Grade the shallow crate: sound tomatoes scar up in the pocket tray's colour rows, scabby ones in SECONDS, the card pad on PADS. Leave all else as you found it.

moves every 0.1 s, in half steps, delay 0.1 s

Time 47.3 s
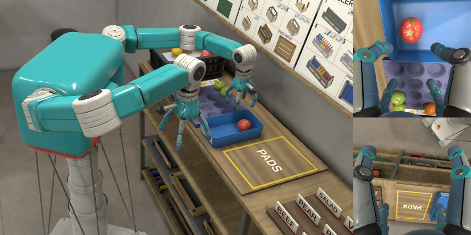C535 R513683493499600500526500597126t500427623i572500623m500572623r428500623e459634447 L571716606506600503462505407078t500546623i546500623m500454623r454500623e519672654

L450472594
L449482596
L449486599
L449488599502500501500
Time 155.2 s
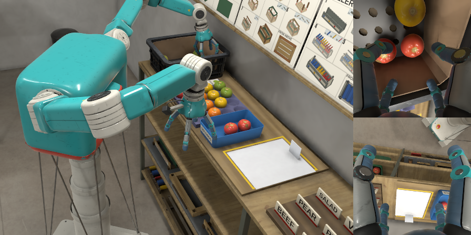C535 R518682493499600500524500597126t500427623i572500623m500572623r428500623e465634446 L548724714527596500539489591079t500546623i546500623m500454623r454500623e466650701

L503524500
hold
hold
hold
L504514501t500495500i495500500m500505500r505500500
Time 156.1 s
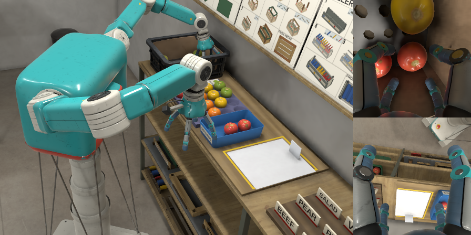C535 R518682493499600500524500597126t500427623i572500623m500572623r428500623e465634446 L551735715528596500536489593069t500541623i541500623m500458623r459500623e471657702

L506522502t500495500i495500500m500505500r505500500
L504510498t500495500i495500500m500505500r505500500
Lt500495500i495500500m500505500r505500500
Lt500495500i495500500m500505500r505500500
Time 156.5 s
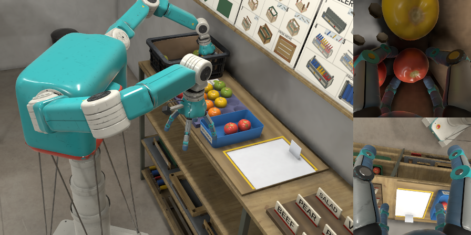C535 R518682493499600500524500597126t500427623i572500623m500572623r428500623e465634446 L553739715528596500536489593057t500535623i536500623m500464623r464500623e473659701

Lt500495500i495500500m500505500r505500500
Lt500495500i495500500m500505500r505500500
L499498502t500500499i499500500m500501500r502500500
Lt500496499i494500499m500506499r505500499
Lt500492498i489500497m500511497r510500497
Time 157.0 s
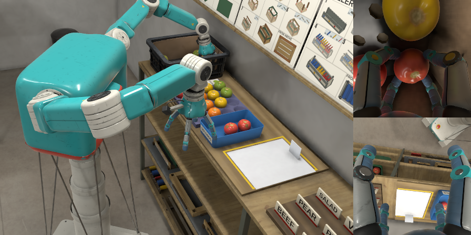C535 R518682493499600500524500597126t500427623i572500623m500572623r428500623e465634446 L553739715528596500536489593048t500531623i532500623m500468623r469500623e473659701

L497494500t500489497i485500495m500515495r514500495
L493476499
L487452500t500491497m500513496r513500496
L480428499
L475414495
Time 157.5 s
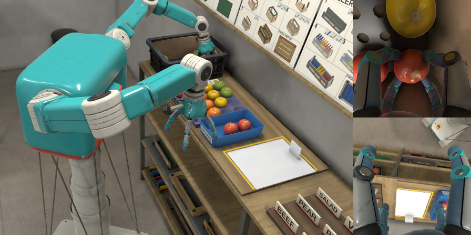C535 R518682493499600500524500597126t500427623i572500623m500572623r428500623e465634446 L550731715528596500536489593046t500530623i531500623m500469623r470500623e469654701

L471404488502500501500
L467402477
L467408459
L470420440
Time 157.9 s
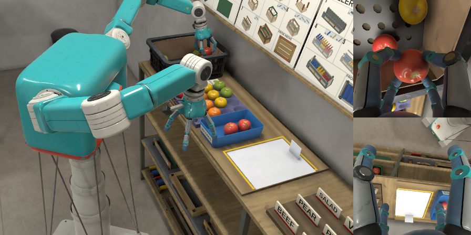C535 R518682493499600500524500597126t500427623i572500623m500572623r428500623e465634446 L545713711528596501536489593046t500530623i531500623m500469623r470500623e459643700

L476442421
L479462408502500501500
L483484401
L487498396
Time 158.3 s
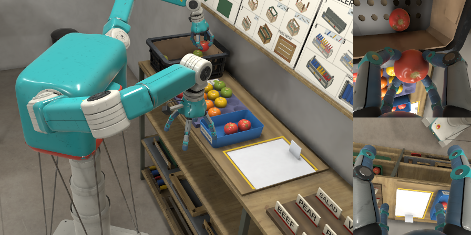C535 R518682493499600500524500597126t500427623i572500623m500572623r428500623e465634446 L540702693527596502536488592046t500530623i531500623m500469623r470500623e454638699

L489508396
L491512397
L491514397
L489514396500500503500
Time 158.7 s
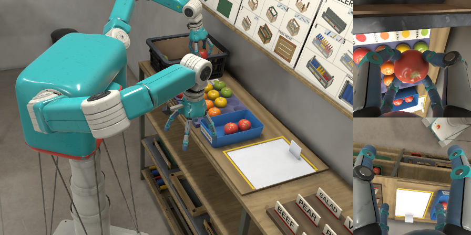C535 R518682493499600500524500597126t500427623i572500623m500572623r428500623e465634446 L538705670527596502536488592046t500530623i531500623m500469623r470500623e460642699

L491512397
L492512396
L492512396e584558488
L492512396e593560475
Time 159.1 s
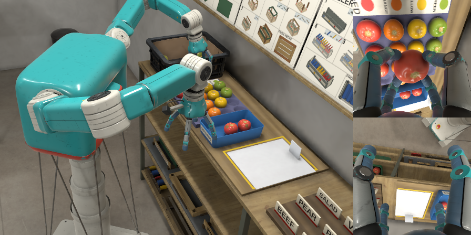C535 R518682493500600500524500597126t500427623i572500623m500572623r428500623e465634446 L536708647526597502536488592046t500530623i531500623m500469623r470500623e476654699

L491514397e595556460
L491520397500498500500
L493528401
L494538405500500500500
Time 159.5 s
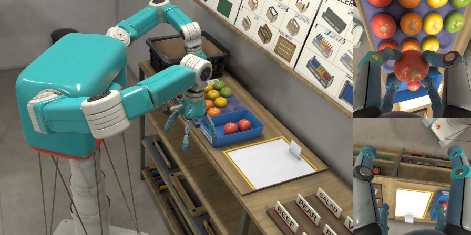C535 R518683493499600500524500597126t500427623i572500623m500572623r428500623e465634446 L534713624526597503536488593046t500530623i531500623m500469623r470500623e497667688

L496552415
L499562428
L501568450500500500500
L502566467
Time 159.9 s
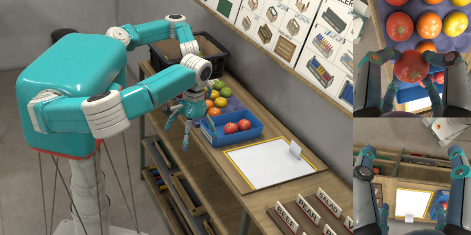C535 R518683493499600500524500597126t500427623i572500623m500572623r428500623e465634446 L534726607525597503536488592046t500530623i531500623m500469623r470500623e509679676

L502558483
L502550491
L503538497
L501524498
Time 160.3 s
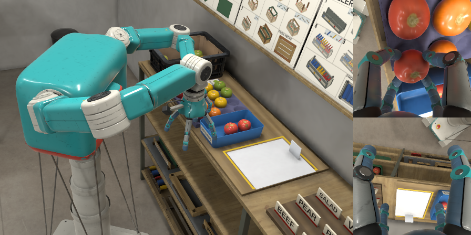C535 R518682493499600500524500597126t500427623i572500623m500572623r428500623e465634446 L535739604525597503536488593046t500530623i531500623m500469623r470500623e510686673

L499512502
hold
hold
hold
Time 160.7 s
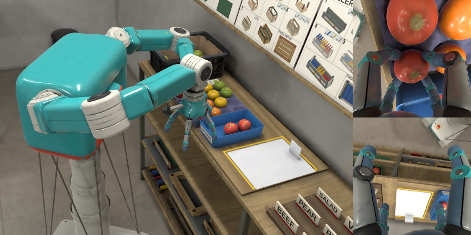C535 R518682493499600500524500597126t500427623i572500623m500572623r428500623e465634446 L535741604525597503536488592046t500530623i531500623m500469623r470500623e509687673

Lt500496498i493500498m501506498r506500498
L498494499t500501500i499500500m500501500r501500500
Lt500501500i501500500m500499500r499500500
L497490500t500502500i503500500m500497500r497500500
L496472502t500503500i504500500m500496500r496500500
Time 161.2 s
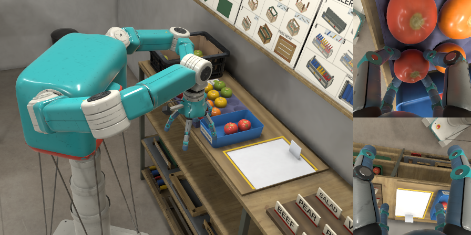C535 R518683493499600500524500597126t500427623i572500623m500572623r428500623e465634446 L535741604525597503536488592051t500532623i533500623m500467623r468500623e509687673

L493450505t500508500i508500500m500492500r492500500
L491430513500500503500t500514500i513500500m500487500r487500500e498456511
L491416526r488500500e489446525
L492414546497500503500i507500500e471440543
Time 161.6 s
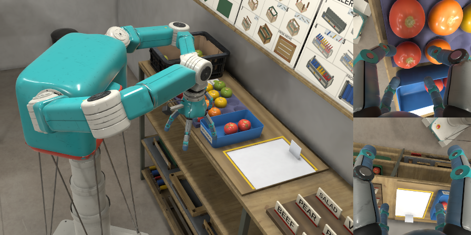C535 R518682493500600500524500597126t500427623i572500623m500572623r428500623e465634446 L534727606524597503536488593074t500544623i544500623m500456623r457500623e508678676

L494422566497500503500
L496436584498500506500
L496454597498502506500
L498468604498502506500
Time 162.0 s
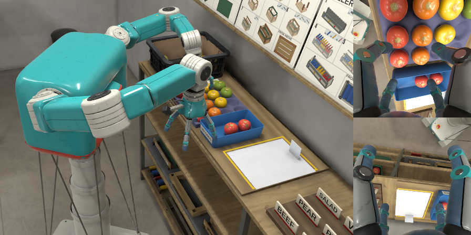C535 R518683493499600500524500597126t500427623i572500623m500572623r428500623e465634446 L533713624521598500537492593079t500547623i547500623m500454623r454500623e495666690

L499480605498500506500
L501484606496500505500
L502488608496500505500
L502488608498500506500
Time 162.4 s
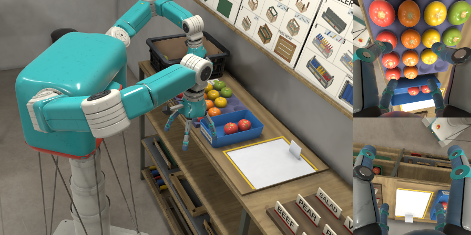C535 R518682493499600500524500597126t500427623i572500623m500572623r428500623e465634446 L534710650517599497537496593079t500547623i547500623m500454623r454500623e474652700

L502488608498500506500
L502488608498500506500
L502488608498500506500e456470496
L502490608496502505500e467482498
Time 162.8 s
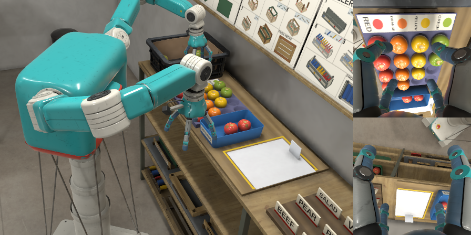C535 R518683493499600500524500597126t500427623i572500623m500572623r428500623e465634446 L534707673513599495537500593079t500547623i547500623m500454623r454500623e461642700

L502490608497502503500
L502496608499500504500
L502508605499500504500
L505526599497500503500
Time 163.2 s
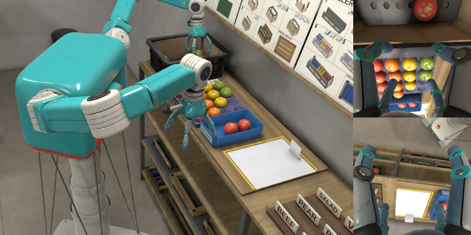C535 R518682493500600500524500597126t500427623i572500623m500572623r428500623e465634446 L535708697510599493537503593079t500547623i547500623m500454623r454500623e459641700

L505544589
L505562565
L506570539
L503562518
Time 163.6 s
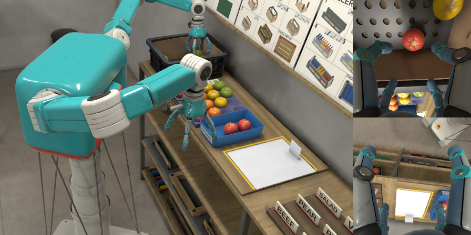C535 R518682493500600500524500597126t500427623i572500623m500572623r428500623e465634446 L536720709509599492537504593079t500547623i547500623m500454623r454500623e463646701

L500546506
L500522500
L500504500500500500500
hold
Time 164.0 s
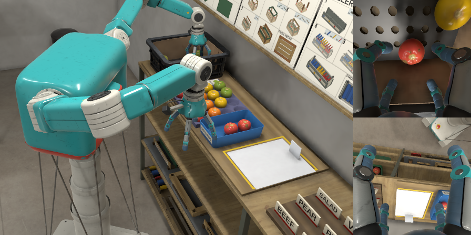C535 R518682493499600500524500597126t500427623i572500623m500572623r428500623e465634446 L537727709509599493538504593079t500547623i547500623m500454623r454500623e465649701

L498498499
L498500499t500496500i496500500m500504500r504500500
L498516499t500495500i495500500m500505500r505500500
L501534498t500495500i495500500m500505500r505500500
L503544497t500495500i495500500m500505500r505500500
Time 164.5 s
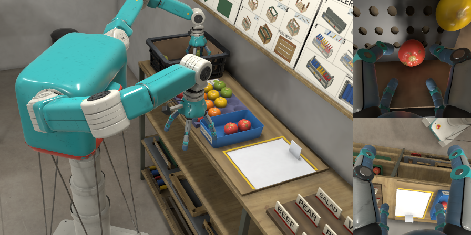C535 R518682493500600500524500597126t500427623i572500623m500572623r428500623e465634446 L537732709509599492538504593070t500542623i542500623m500458623r458500623e466650701

L503542497t500495500i495500500m500505500r505500500
L503534497t500495500i495500500m500505500r505500500
L501524498t500495500i495500500m500505500r505500500
Lt500495500i495500500m500505500r505500500
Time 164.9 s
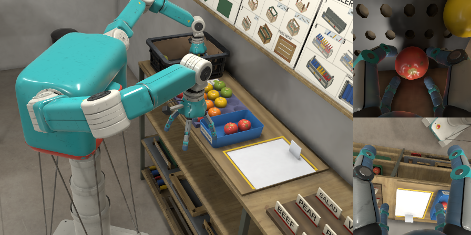C535 R518682493499600500524500597126t500427623i572500623m500572623r428500623e465634446 L538739708509599493538504593058t500535623i537500623m500464623r463500623e469654702

Lt500495500i495500500m500505500r505500500
Lt500495500i495500500m500505500r505500500
Lt500495500i494500500m500505500r505500500
L500498500t500501500i494500500m500501500r504500500
Lt500498499i496500499m500503499r502500499
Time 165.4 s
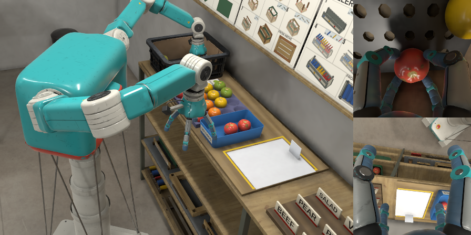C535 R518682493499600500524500597126t500427623i572500623m500572623r428500623e465634446 L538739708509599493538503593050t500532623i532500624m500468623r468500623e469654702

Lt500494498i492500497m500508498r507500498
Lt500490497i487500495m500513496r512500496
L497494500t500490497i486500495m500514496r513500496
L496476502r513500496
L495452503
L495428503
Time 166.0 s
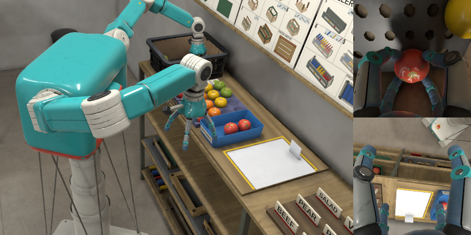C535 R518682493499600500524500597126t500427623i572500623m500572623r428500623e465634446 L537736709509599493537503593046t500530623i531500623m500469623r469500622e467652702

L493412502500502500500
L494402495502508501500
L494398482502516501500
L498404459502522501500
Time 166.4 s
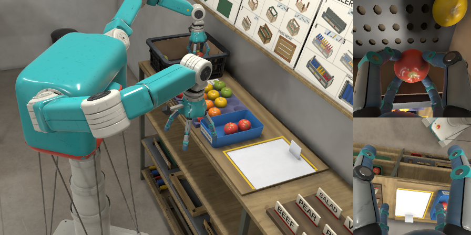C535 R518682493499600500524500597126t500427623i572500623m500572623r428500623e465634446 L536714707508599493543503590046t500530623i531500623m500470623r470500622e462645700

L503418439502526501500
L507440421502528501500
L509462407500530503500
L511484398500532503500
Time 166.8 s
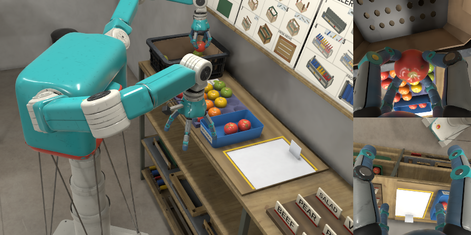C535 R518682493499600500524500597126t500427623i572500623m500572623r428500623e465634446 L538702693506600493559502581046t500530623i531500623m500470623r470500622e463644700

L512498397502532501500
L512504397502532501500
L513504395500534503500
L515506397499536502500e564540487
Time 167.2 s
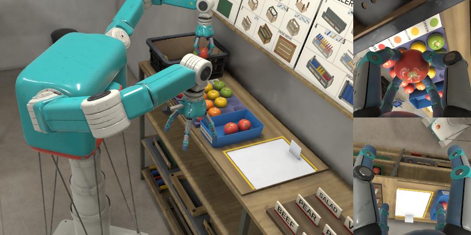C535 R518682493500600500524500597126t500427623i572500623m500572623r428500623e465634446 L540702671502600493577503564046t500530622i531500623m500470623r470500622e473652700

L514508398499536502500
L512506397499536502500
L512506397499536502500
L512506397499536502500
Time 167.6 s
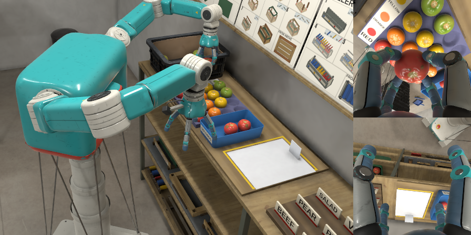C535 R518682493500600500524500597126t500427623i572500623m500572623r428500623e465634446 L544704645498600492592505538046t500530622i531500623m500470623r470500622e489661694

L513506395499536502500
L513506395497536500500
L512506397497534500500
L512508397497534500500
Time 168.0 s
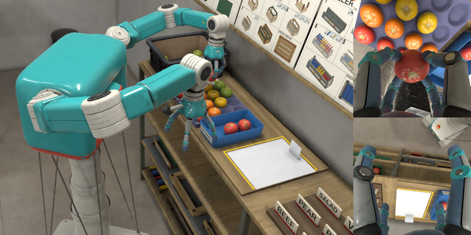C535 R518682493500600500524500597126t500427623i572500623m500572623r428500623e465634446 L547707622495599492599506512046t500530622i531500623m500470623r470500622e505668681

L514508398497534500500
L511512398497532500500
L510520400497530500500
L508532404497530500500
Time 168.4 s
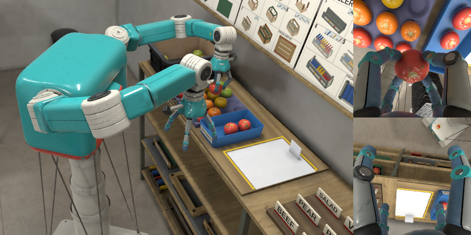C535 R518683493499600500524500597126t500427623i572500623m500572623r428500623e465634446 L550709603492599492599507490046t500530622i531500623m500470623r470500622e516673664

L508544412497530500500
L504560425496528502500
L501570438496524502500
L498572456497516500500
